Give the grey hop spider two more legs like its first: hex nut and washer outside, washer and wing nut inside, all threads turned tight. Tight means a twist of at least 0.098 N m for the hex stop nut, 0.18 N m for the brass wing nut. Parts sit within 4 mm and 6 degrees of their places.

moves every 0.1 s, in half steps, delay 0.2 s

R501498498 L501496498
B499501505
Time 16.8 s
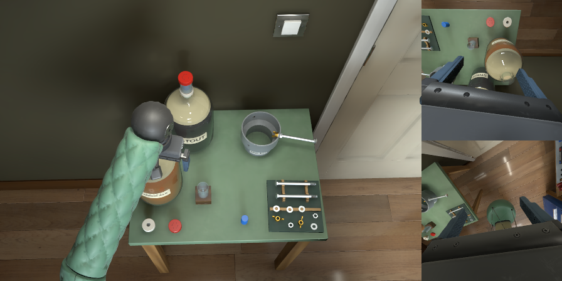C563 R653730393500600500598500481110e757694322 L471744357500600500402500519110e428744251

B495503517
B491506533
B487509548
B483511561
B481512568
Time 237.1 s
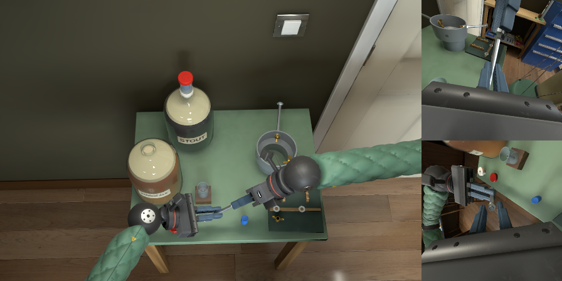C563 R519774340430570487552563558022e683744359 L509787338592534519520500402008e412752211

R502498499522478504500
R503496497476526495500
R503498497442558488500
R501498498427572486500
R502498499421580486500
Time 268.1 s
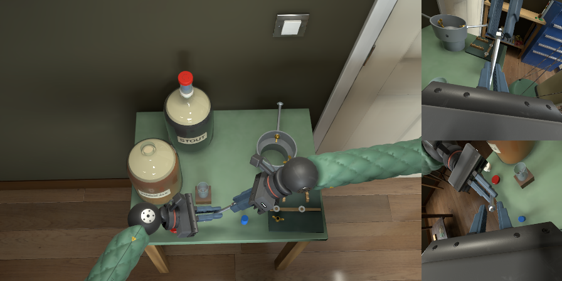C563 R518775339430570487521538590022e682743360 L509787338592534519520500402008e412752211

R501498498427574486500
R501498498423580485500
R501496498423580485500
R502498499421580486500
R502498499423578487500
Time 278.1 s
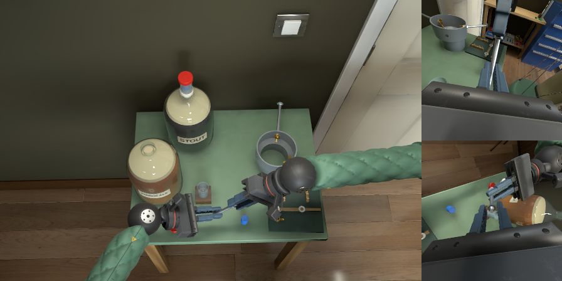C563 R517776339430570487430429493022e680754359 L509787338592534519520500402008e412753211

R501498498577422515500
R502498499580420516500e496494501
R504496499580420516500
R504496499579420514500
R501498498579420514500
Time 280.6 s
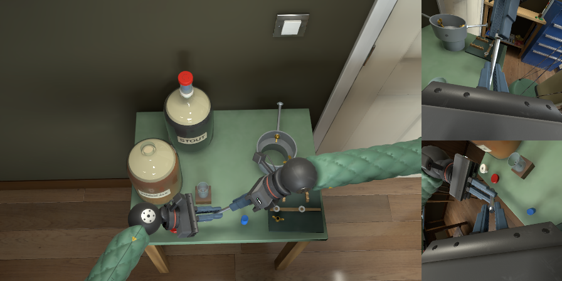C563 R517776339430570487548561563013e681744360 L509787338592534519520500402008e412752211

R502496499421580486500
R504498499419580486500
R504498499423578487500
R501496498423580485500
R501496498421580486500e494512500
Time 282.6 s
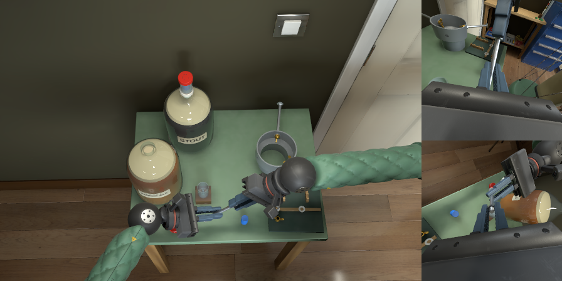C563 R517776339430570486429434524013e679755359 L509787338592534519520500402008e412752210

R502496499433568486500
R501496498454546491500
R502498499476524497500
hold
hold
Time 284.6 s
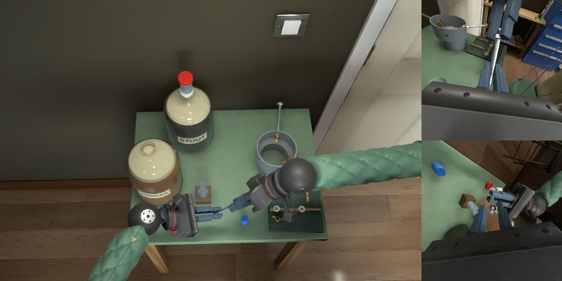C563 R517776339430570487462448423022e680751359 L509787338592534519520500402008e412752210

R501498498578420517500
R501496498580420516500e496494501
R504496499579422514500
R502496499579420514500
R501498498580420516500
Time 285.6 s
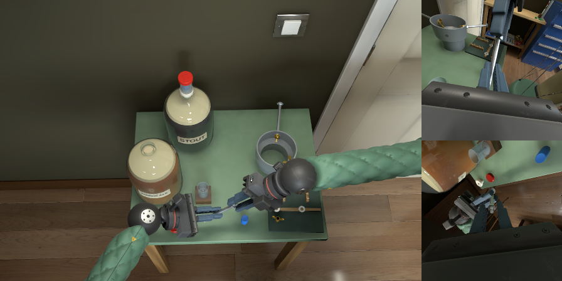C563 R517776339430570487571567480022e681745360 L509787338592534519520500402008e412752211

R503498497577420515500
R504498499579420514500e496496501
R502496499573428514500
R501496498564436512478
R501498498524474505500
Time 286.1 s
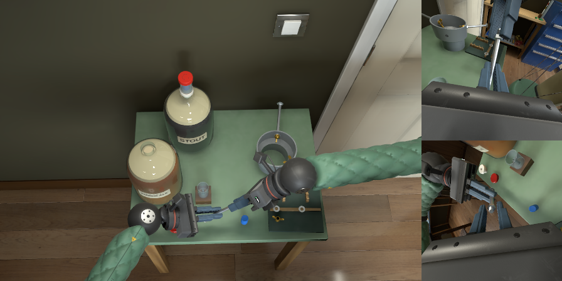C563 R517776339430570487542556571022e681743360 L509787338592534519520500402008e412753210

R503498497476522497500
R504498499443558490500
R502496499427574486500e492508500
R501496498420580484500
R501496498420582484500
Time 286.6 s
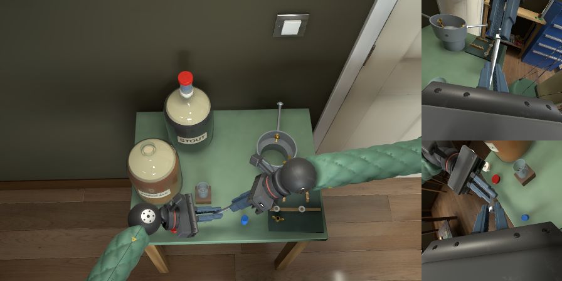C563 R517776339430570486536551578013e681743360 L509787338592534519520500402008e412753211

R501498498420582484500
R502498499421580486500e494516500
R504498499421580486500
R504496499421582486500
R501496498421582486500e492514500
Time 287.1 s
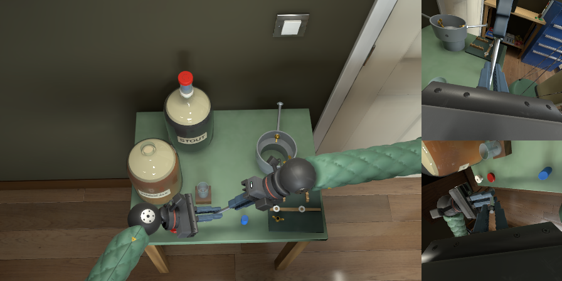C563 R517776339430570487572569489013e680745360 L509787338592534519520500402008e412752211

R501498498421580486500
R501498498421580486500
R502496499421582486500
R504496499423580485500e494510500
R504498499421580486500
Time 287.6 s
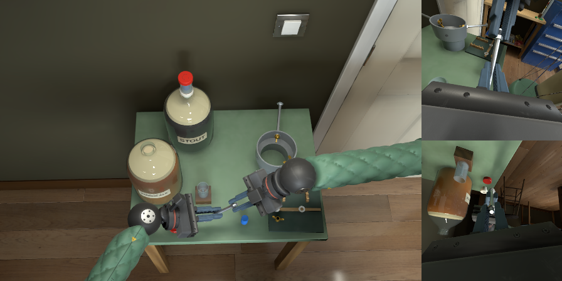C563 R517776339430570487538520410013e680747360 L509787338592534519520500402008e412753211

R501498498421580486500
R501498498423580485500
R501496498422580483500
R502498499423578485500e489514499
R502498499421580486500
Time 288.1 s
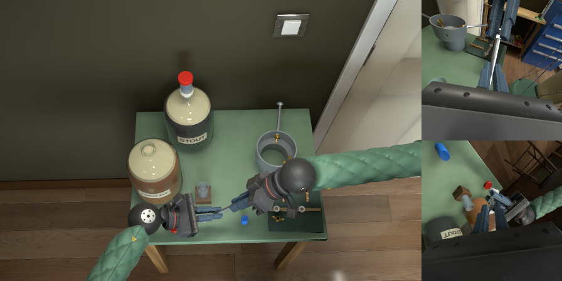C563 R517776339430570487468452418013e680751359 L509787338592534519520500402008e412753211

R503496497423580485500
R503496497420580484500
R501496498420580484500
R502498499421580486500e491516498
R502498499429574485500
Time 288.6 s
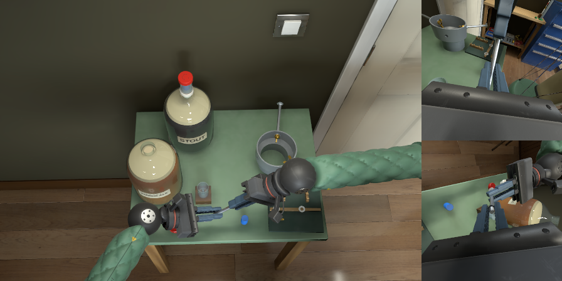C563 R517776339430570487429430504013e679754359 L509787338592534519520500402008e412752211

R504496499434566488500
R501496498456544492500
hold
R501496498496506499500
hold
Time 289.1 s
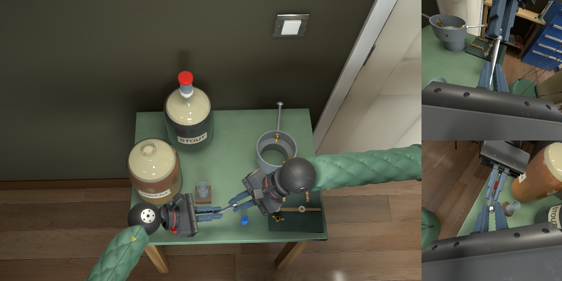C563 R517776339430570486447463577013e679757358 L509787338592534518520500402008e412753211

hold
R502496499500500500511
hold
hold
R503498497
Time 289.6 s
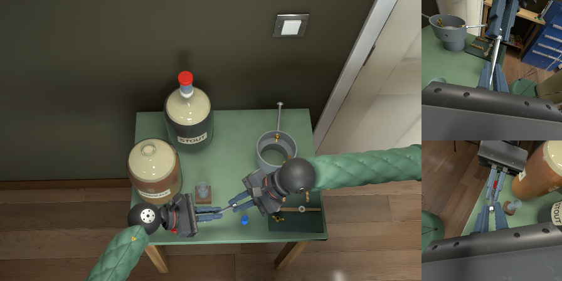C563 R517776339431571486449465578015e679757358 L509787338592534518520500402008e412753211

hold
R508492500
R513486500
R524478503504496501500
R535472504512488499500
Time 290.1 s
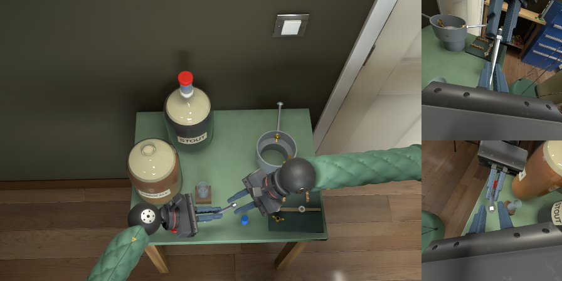C563 R517776339431571486449465578024e679757358 L509787338592534519520500402008e412753210

R544476508525472493500
R545486510540456488500
R545500510552440485500
R541510511556430484500
R541518513555424482500
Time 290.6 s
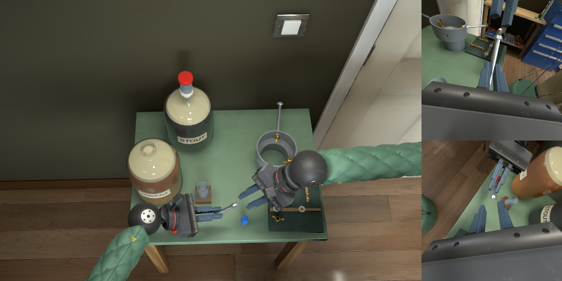C563 R526771341436576487434455560024e685751359 L509787338592534519520500402008e412753210

R543524512553420480500e488466503
R545530512548416480500e488466503
R543534510544416479500
R543544510539414478500
R543548510536412479500
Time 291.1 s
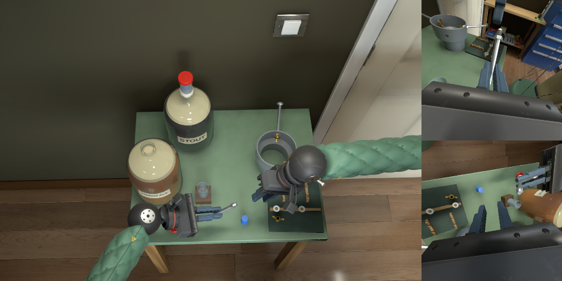C563 R536777345458590490412457482024e684740359 L509787338592534519520500402008e412752211

R543556512529412477500
R544562514526408476500
R541566513520410475500
R541568511516416477500
R531564507511436480500e478508502
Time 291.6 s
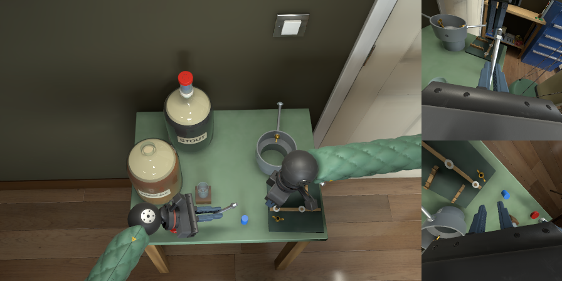C563 R547791348484599495450487414024e682737360 L509787338592534519520500402008e412752211

R522554504507456488500e480508502
R513538500502476493500e488510501
R506522500501492498500e490514501
R502506499e492514500
Re492514500
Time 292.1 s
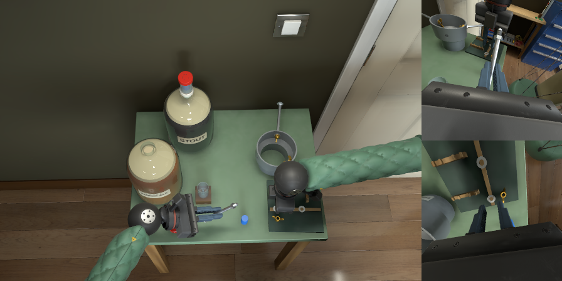C563 R554807350500600499499499400024e679739360 L509787338592534519520500402008e412753210

hold
hold
hold
hold
R501508498
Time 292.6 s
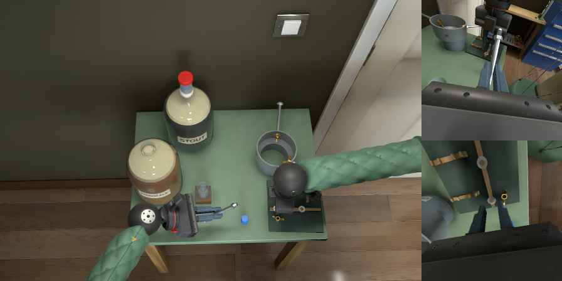C563 R554809350500600500499500400024e679740360 L509787338592534519520500402008e412752210

R501522498
R500534500
R500536500
R502530499
R501520498
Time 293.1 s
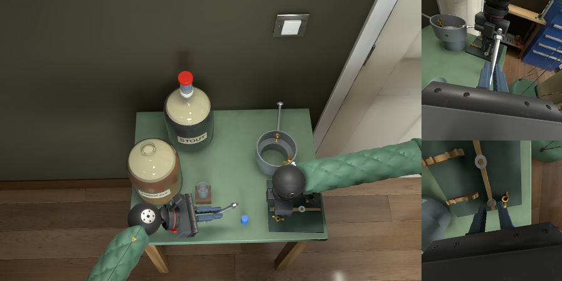C563 R553814350500600499499499400024e678742360 L509787338592534519520500402008e412752210

R501508498
R501502498
hold
R504498499500500500476
hold
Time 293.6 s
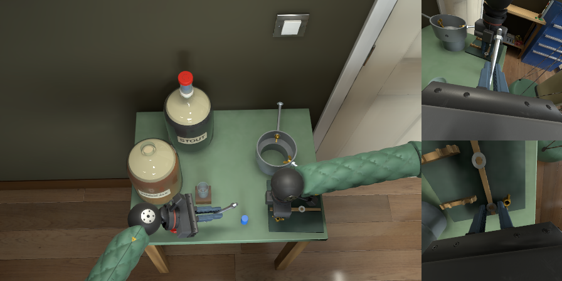C563 R553818350500600500499500400024e678745360 L509787338592534519520500402008e412752210

hold
hold
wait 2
R502488499
R499474498501500502500
R494454495500500506500
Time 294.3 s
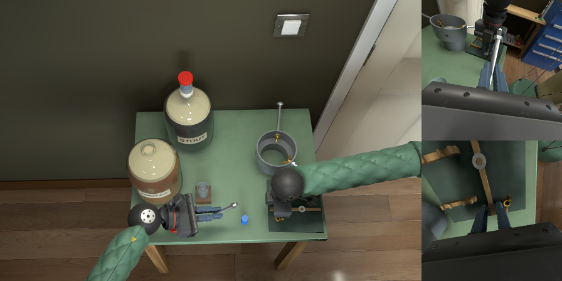C563 R553818350500600499499499400019e678745360 L509787338592534519520500402008e412752210

R488436493498500513500
R474418489495500524500
R462408484492500538500e526502497
R450402479491500546500e530514495
R446398478491500553500e527524494
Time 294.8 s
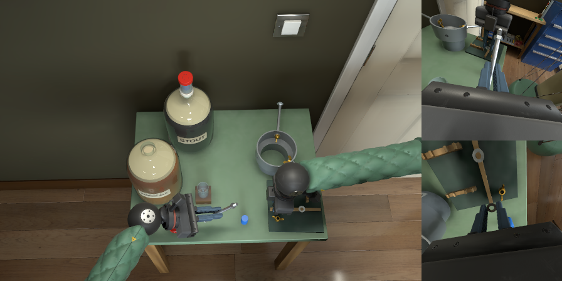C563 R550806349491600498499498400019e681742360 L509787338592534519520500402008e412752210

R441396476489500555500
R443398475489500555500
R445408477490500551500
R448426480492500544500
R454456484494500531500
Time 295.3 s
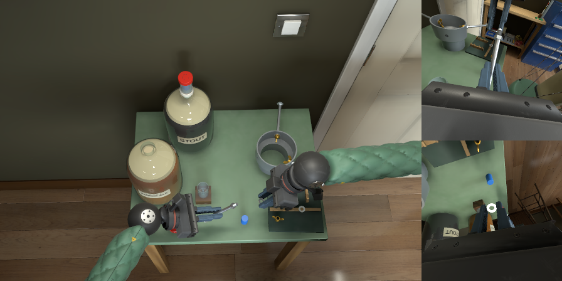C563 R536780344449586490502490401019e689747358 L509787338592534519520500402008e412753210

R461488487497500518500
R474504491
R486508496
hold
R501500498
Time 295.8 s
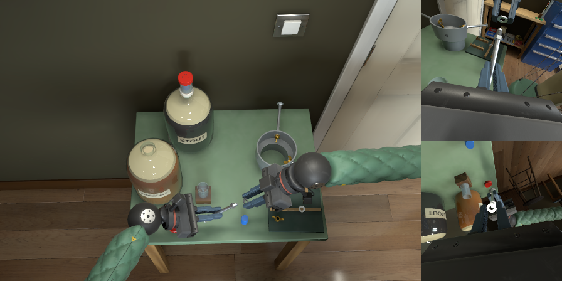C563 R525771340431571486505486401019e686755358 L509787338592534519520500402008e412753210

hold
hold
R495496497501500502500
R489496497499500504500
R486500496
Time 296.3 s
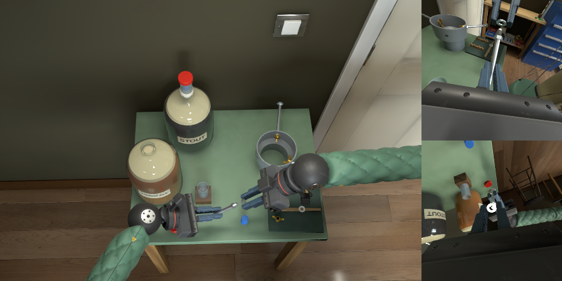C563 R524772340431571487505486401019e686755358 L509787338592534519520500402008e412753210

R486502494
R488502495501500502500
R493502496
R495504497
R495504497
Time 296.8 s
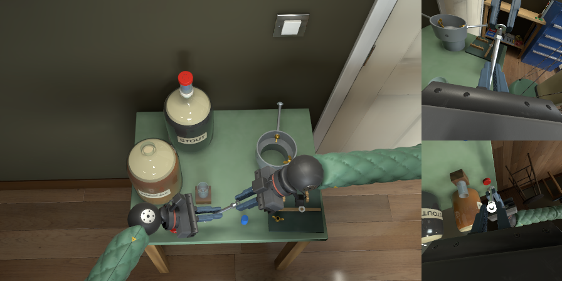C563 R520773340429569486505486401019e683757358 L509787338592534519520500402008e412753210

R495506497
R493506496
R495504497
R497500497
R501498498
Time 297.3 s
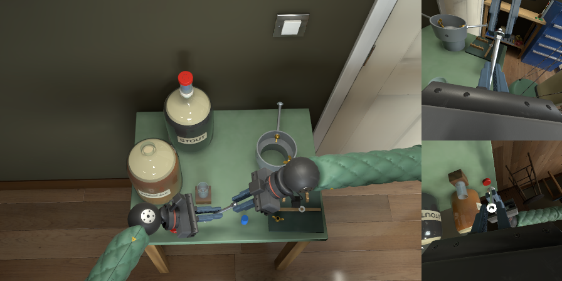C563 R518775339429569486505486401019e681758358 L509787338592534519520500402008e412753210

hold
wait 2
R501498498500500500510
R501498498500500500507
hold
hold
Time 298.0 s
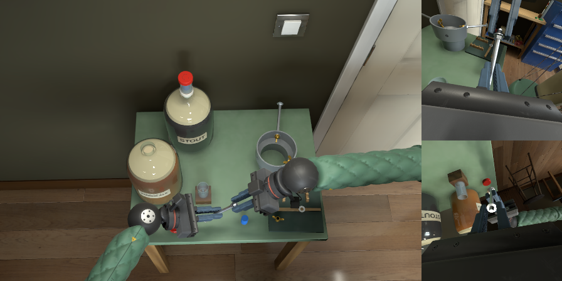C563 R517776339429569486505486401020e680759358 L509787338592534519520500402008e412753210

R506492500
R513486500e504492501
R526480503
R541478505502504501500
R559490510502510501503 L503492503499500502500
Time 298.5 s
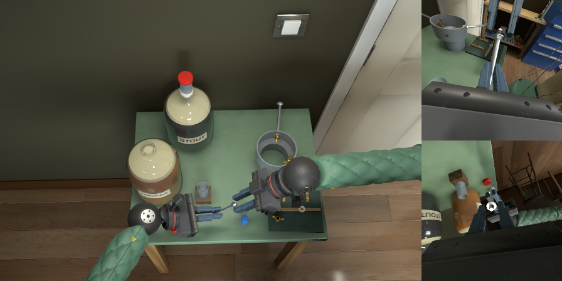C563 R519774339429569486505486401026e681757358 L509787338592534519520500402008e412753211

R575512513505514503500 L506482513498498507500
R587536518507520504500 L509470531494496516500
R593552519510526505500 L512458549491494528500
R595560518510528507500 L515456564489494534500
R595562518509528508500e595550453 L513466573488492539500
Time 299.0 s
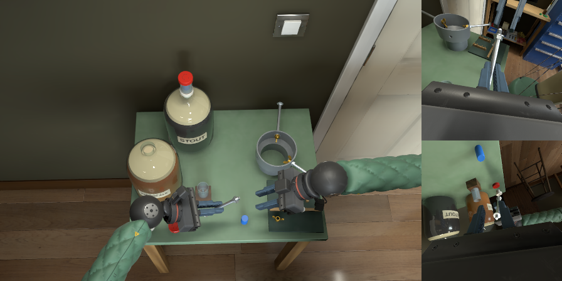C563 R536777343426568499493490401029e699758355 L510783342589542519522499402008e412752214

R595564520509528508500e597552447 L512488578487490541500
R593560519510526507500e591556442 L512514576490490543500
R590562515510526507500e586560437 L512546576490490543500
R579562514509522508500e576554438 L514574575489490541500
R557556510506516507500 L514586569490490538500
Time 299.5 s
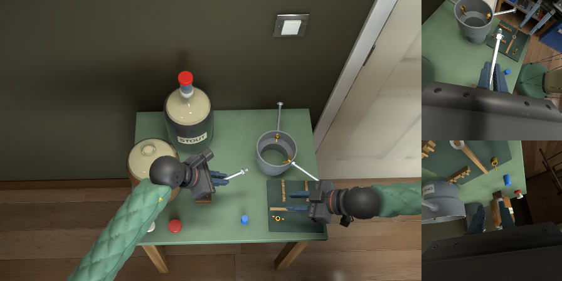C563 R561794348425561523469498405029e725771341 L513781362566572519530498404008e416748237

R535546504503510503500 L517586558493490531500e540506593
R517530501502506501500 L521572542494494523500
R506514500 L522546527498496513500
R501504498 L518520511
L513506502
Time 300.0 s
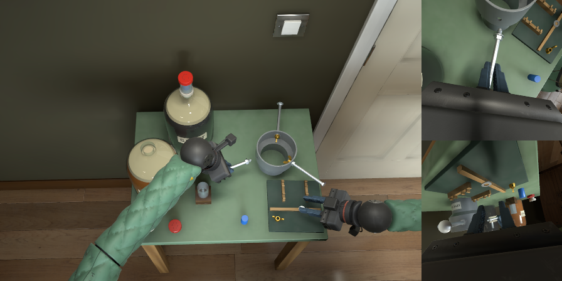C563 R572807351425557534459500409029e738782330 L517801377543589516537499407008e424748260

L506500498
hold
hold
hold
hold
hold
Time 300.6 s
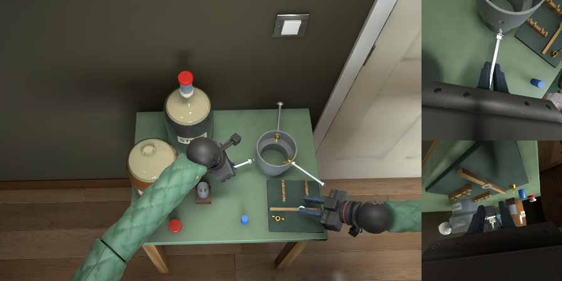C563 R572807351425557534458500409029e738783329 L519804379542589517537500407008e426749264

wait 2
R500508500 L506496500
R500520500 L509496502
R502532499 L511496503
R504536499e496514493 L511496503
R503532497 L509496502501500498500
R501518498500500500500
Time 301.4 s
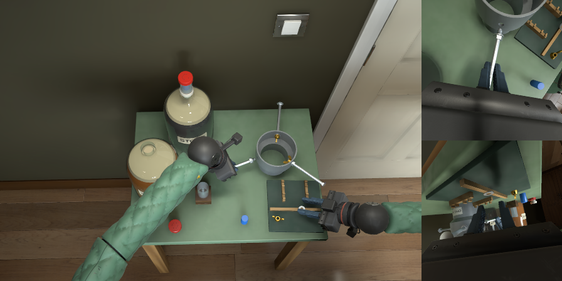C563 R572812351425557534459500409029e738785328 L520804379542589517537500407008e427749264

R501510498
hold
R502500499 L504496499
R501498498500500500487
R501498498
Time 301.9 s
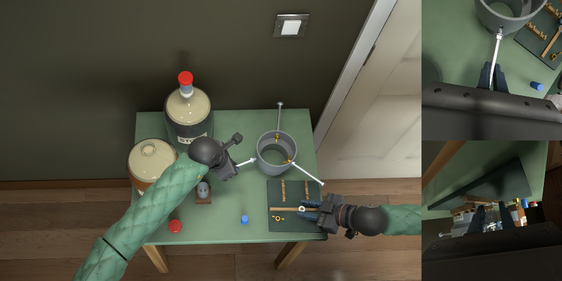C563 R572816351425557534459500409029e738787327 L521804379543589517537500407008e427749265

L501496498
hold
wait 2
R502488499
R502476499498502501500
R499454504492506502500
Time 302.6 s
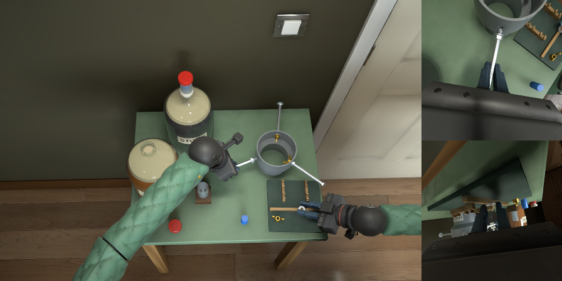C563 R572816351426558534459500409018e738788327 L521804379543589517537500407008e427749265

R497432511481512506500e488470522
R490412524462524511500e480464531
R485404536444536514500
R481402547430546518500
R480408552422554519500e448494534
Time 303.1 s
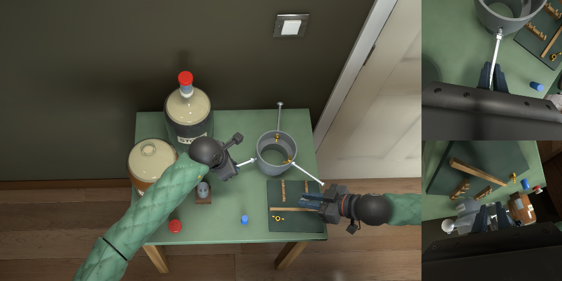C563 R570801354426560532448480417018e736782331 L521804379543589517537500407008e427749265

R480422554418558518500e443496533
R480436552420558517500e446498530
R480454554421560515500
R480472554422562512500
R478492554422564510500
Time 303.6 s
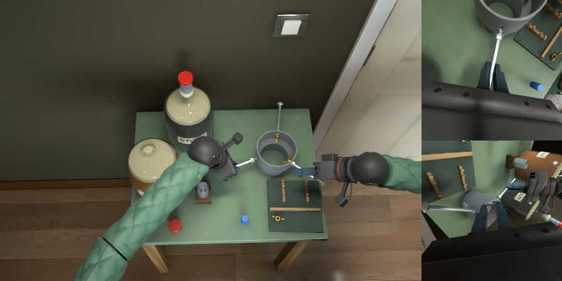C563 R565782368430568522429432483018e724779339 L521804379543589517537500407008e427749265

R478508554423564508500
R480522552426564505500e445524512
R480532545432560503500e448524509
R475540536449548503500
R469546528463534501500
